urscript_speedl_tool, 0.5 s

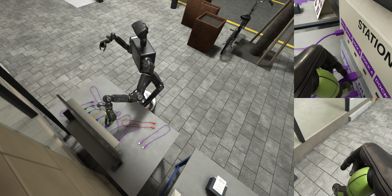R -491 1124 1501, -22 79 -57, -93 0 36, 18, tips 15 24 124, 15 70 125, 6 43 74, -10 40 66, -21 39 59. L -254 1102 465, -36 82 -45, -77 0 64, 4, tips 17 -34 124, 16 -59 125, 7 -45 62, -10 -43 56, -22 -42 51. Base. Camera 1310, 6 82 57, 100 -8 0

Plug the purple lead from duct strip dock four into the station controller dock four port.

speedl(in_tool([0.000, 0.000, 0.000, 0.00, 0.00, 0.00]), a=5) # right
rq_move(208) # right
set_thumb([0.000, 0.000, 0.000]) # right
set_index([0.000, 0.000, 0.000]) # right
set_middle([0.000, 0.000, 0.000]) # right
set_ring([0.000, 0.000, 0.000]) # right
set_little([0.000, 0.000, 0.000]) # right
speedl(in_tool([0.014, -0.005, 0.009, 0.04, -0.07, 0.03]), a=5) # left
rq_move(255) # left
set_thumb([0.000, 0.000, 0.000]) # left
set_index([0.000, 0.000, 0.000]) # left
set_middle([0.000, 0.000, 0.000]) # left
set_ring([0.000, 0.000, 0.000]) # left
set_little([0.000, 0.000, 0.000]) # left
set_base([0.000, 0.000, 0.000])
